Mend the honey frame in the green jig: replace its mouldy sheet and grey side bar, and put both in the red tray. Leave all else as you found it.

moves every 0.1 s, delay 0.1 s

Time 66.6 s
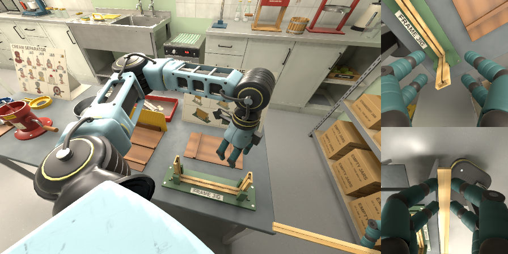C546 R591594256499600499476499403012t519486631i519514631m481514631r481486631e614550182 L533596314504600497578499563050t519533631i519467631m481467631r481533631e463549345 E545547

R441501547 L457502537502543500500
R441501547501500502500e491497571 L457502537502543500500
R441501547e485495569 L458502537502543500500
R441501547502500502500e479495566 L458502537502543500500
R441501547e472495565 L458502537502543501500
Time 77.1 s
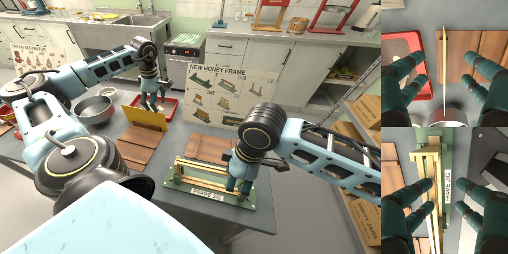C547 R533603296500600500475500403030t519477631i519523631m481523631r481477631e591549246 L463600378499600500470500404050t519533631i519467631m481467631r481533631e411552322 E545547

R500493499
R501487500
R502482505
R503481510e494488503
R502486509e495492503
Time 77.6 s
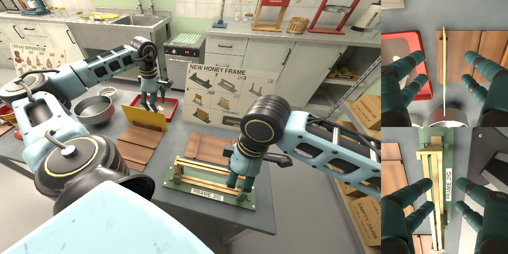C547 R534599298500600500475500403030t519477631i519523631m481523631r481477631e590548246 L463600378499600500470500404050t519533631i519467631m481467631r481533631e411552322 E545547

Re497496502
hold
hold
hold
R515499495 L500507498t500494500i500506500m500506500r500494500
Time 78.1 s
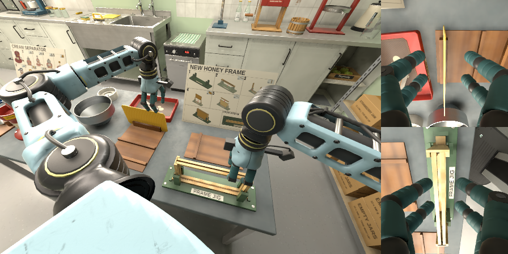C547 R534596300500600500475500403030t519477631i519523631m481523631r481477631e589546247 L463600378499600500470500404050t519533631i519467631m481467631r481533631e411552322 E545547

R530499492 L500515498500500499500t500488500i500512500m500512500r500488500
R548498488 L500521498t500488500i500512500m500512500r500488500
R558498486 L500522497t500494500i500505500m500505500r500495500e497503498
R564497485e532500462 L499521498t500496499i500507499m500506499r500494499e499504499
R566497484e529498460 L499519498t500496500i500504500m500504500r500496500
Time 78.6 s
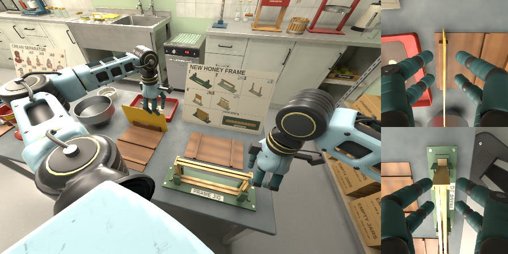C547 R551596296500600500475500403030t519477631i519523631m481523631r481477631e598547239 L463607378500600499470500404028t519522631i519478631m481478631r481522631e411552321 E545547

R566497484 L499512499t500497499i500504499m500504499r500496499
R566497484 Lt500498500i500502500m500502500r500498500
R566497485 Lt500498499i500504499m500504499r500496499
R563498485 Lt500501501i500499501m500499501r500501501
R553498487 Lt500498499i500504499m500504499r500496499
